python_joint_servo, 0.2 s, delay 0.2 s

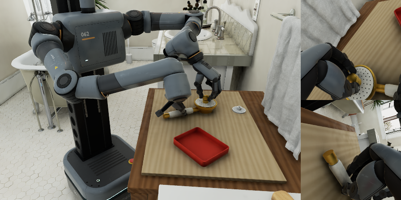R joints 62 18 -38 69 106 -95 -115, 549 87 34, 7 54 -84, -95 30 12, 14, tips 16 25 123, 24 56 125, 6 54 125, -14 43 56. L joints 69 71 -72 123 50 -81 92, 587 179 75, 0 -1 -100, -94 -34 0, 17, tips 17 -30 123, 25 -64 124, 6 -62 124, -13 -42 57. Torso joints 502. Camera 1071 -498 490, -68 56 -47, 64 77 -1
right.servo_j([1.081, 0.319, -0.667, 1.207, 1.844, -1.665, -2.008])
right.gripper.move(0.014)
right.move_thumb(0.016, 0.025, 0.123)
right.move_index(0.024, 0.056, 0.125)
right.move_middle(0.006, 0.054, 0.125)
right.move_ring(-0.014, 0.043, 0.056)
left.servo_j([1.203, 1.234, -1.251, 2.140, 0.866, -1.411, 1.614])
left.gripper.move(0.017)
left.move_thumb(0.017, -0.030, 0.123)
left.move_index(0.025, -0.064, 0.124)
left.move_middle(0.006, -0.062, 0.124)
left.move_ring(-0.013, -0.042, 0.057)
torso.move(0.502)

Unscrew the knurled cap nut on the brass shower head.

right.servo_j([1.080, 0.319, -0.668, 1.208, 1.841, -1.666, -2.008])
right.gripper.move(0.000)
right.move_thumb(0.027, 0.080, 0.091)
right.move_index(0.021, 0.020, 0.101)
right.move_middle(0.006, 0.024, 0.102)
right.move_ring(-0.013, 0.043, 0.056)
left.servo_j([1.224, 1.140, -1.249, 2.089, 0.877, -1.614, 1.837])
left.gripper.move(0.002)
left.move_thumb(0.019, -0.047, 0.117)
left.move_index(0.024, -0.054, 0.121)
left.move_middle(0.006, -0.053, 0.120)
left.move_ring(-0.013, -0.041, 0.057)
